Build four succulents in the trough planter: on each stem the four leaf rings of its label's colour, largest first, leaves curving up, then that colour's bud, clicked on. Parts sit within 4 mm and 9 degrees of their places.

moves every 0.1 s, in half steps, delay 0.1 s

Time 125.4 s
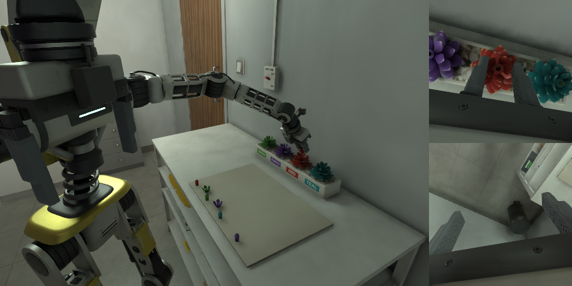C524 R462535312500600500539500592110e401492276 L591612472549584525545500411033e500540476

L500526500
L500522500
L500512500
hold
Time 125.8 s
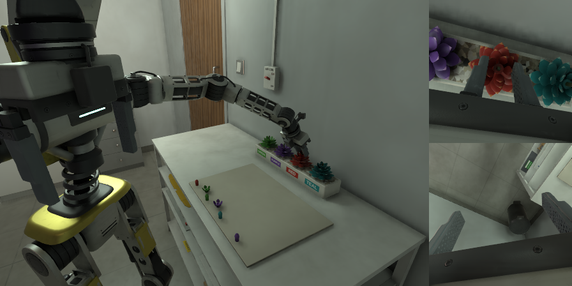C524 R462535312500600500539500592110e401492276 L591616472549584525545500411033e500541474

hold
hold
L500500500500500500510
hold
hold
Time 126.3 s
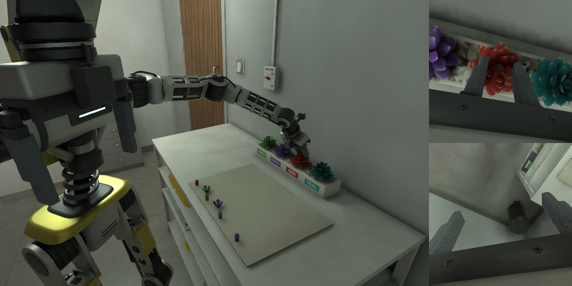C524 R462535312500600500539500592110e401492276 L591616472549584525545500411043e500542474

hold
L498490499
L494470498
L473466486
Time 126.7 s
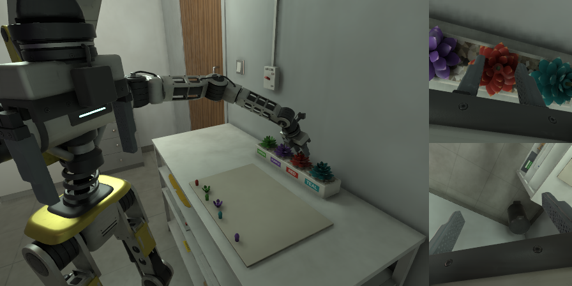C524 R462535312500600500539500592110e401492276 L591614472549584525545500411043e499540476

L440480469500498500500e473466544
L415502456
L406514451499496502500
L404522451499496502500
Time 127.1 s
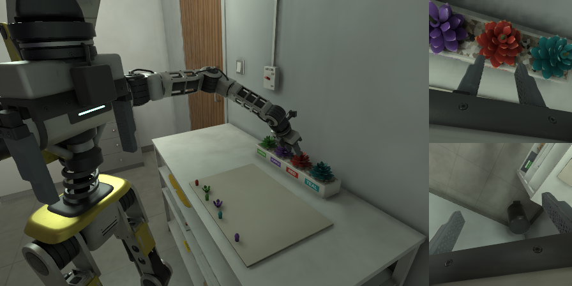C524 R462534312500600500539500592110e401491276 L577612465549584525546500411043e495535483

L404522449
L402524450500498500500
L402524450500496500500
L404522451499496502500
